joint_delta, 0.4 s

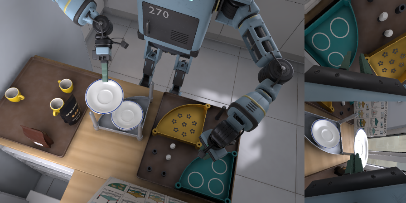R joints 113 50 -116 132 31 -52 -6, 466 -133 1111, 75 35 -56, 51 24 83, 3. L joints 82 47 -85 75 83 -74 -15, 548 345 947, 11 -9 -99, -67 -74 -1, 26. Torso joints 520. Base. Camera 912 201 1931, -46 -13 -88, -37 93 5

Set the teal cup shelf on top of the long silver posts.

R364427498492335476559497 L500500500500500500500500 B500500500
